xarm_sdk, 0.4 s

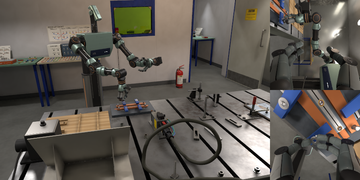R 627 -128 62, -2 6 -100, 33 -94 -6, 13, tips 0 -18 130, 12 12 130, -12 12 130. L 546 144 295, -6 -100 -4, -7 -3 100, 64, tips 0 41 146, 12 -40 147, -12 -40 147. Base. Camera 1859 -1069 707, -71 62 -34, 67 75 -4
right.set_servo_cartesian([627.2, -128.3, 61.7, -176.5, -0.1, 19.2])
right.set_gripper_position(85)
right.move_thumb(0.0, -17.5, 129.6)
right.move_index(11.5, 12.3, 130.3)
right.move_middle(-11.5, 12.2, 130.3)
left.set_servo_cartesian([545.8, 144.1, 295.1, 92.3, -4.0, -3.8])
left.set_gripper_position(432)
left.move_thumb(0.0, 41.2, 145.7)
left.move_index(11.5, -39.9, 146.6)
left.move_middle(-11.5, -39.9, 146.6)
base.move(0.0, 0.0, 0.0)

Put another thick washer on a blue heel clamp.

right.set_servo_cartesian([627.8, -130.6, 61.3, -176.5, -0.1, 19.2])
right.set_gripper_position(0)
right.move_thumb(0.0, -14.0, 127.9)
right.move_index(11.5, 9.9, 129.3)
right.move_middle(-11.5, 9.6, 129.3)
left.set_servo_cartesian([546.1, 144.4, 294.9, 92.3, -4.0, -3.8])
left.set_gripper_position(431)
left.move_thumb(0.0, 40.7, 145.3)
left.move_index(11.5, -39.7, 146.8)
left.move_middle(-11.5, -39.7, 146.8)
base.move(0.1, -0.2, 0.0)
